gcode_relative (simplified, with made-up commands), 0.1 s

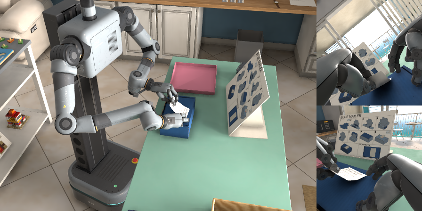R 505 -8 878, -23 64 -74, 87 47 14, 62, tips 18 8 123, 27 85 124, 6 86 125, -13 40 66. L 457 57 921, 59 11 -80, -79 -17 -59, 0, tips 17 -40 123, 24 -50 125, 6 -52 124, -14 -43 56. Base. Camera 1036 -1113 1985, -38 67 -64, 88 48 -2

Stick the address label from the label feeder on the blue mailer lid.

T1 G91 G1 X0.0 Y0.0 Z0.0 A0.0 B0.0 C0.0 S59.9
T1 M100 (thumb) -1.3 0.9 -0.7
T2 G91 G1 X-2.6 Y-1.0 Z-7.1 A0.2 B-0.7 C0.0 S0.0
